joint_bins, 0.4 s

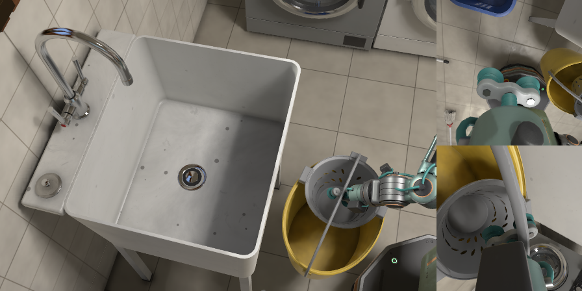R joints 165 29 66 136 69 -19 -73, 419 -172 676, 63 -8 -77, 77 -8 63, 40. L joints 156 7 6 58 -47 -102 49, 544 227 827, 0 0 -100, 0 -100 0, 40. Torso joints 125. Camera 507 353 1989, 19 -41 -89, -96 -26 -8

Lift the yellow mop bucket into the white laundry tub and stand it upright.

128 128 129 127 129 127 127 255 128 128 128 128 130 128 126 255 156
